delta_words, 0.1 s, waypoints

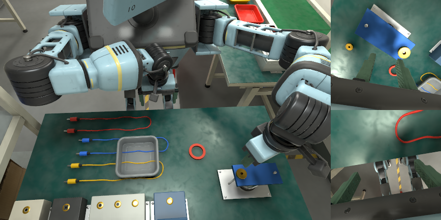R -13 597 436, 1 100 0, -99 1 -11, 110. L 242 485 172, -1 100 0, -90 -1 -43, 41. Base. Camera 644, 2 83 55, 100 -2 0

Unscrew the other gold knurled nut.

R right 0 tipaway 0 L left 23 down 6 near 25 cw 16 close 2 B500500500
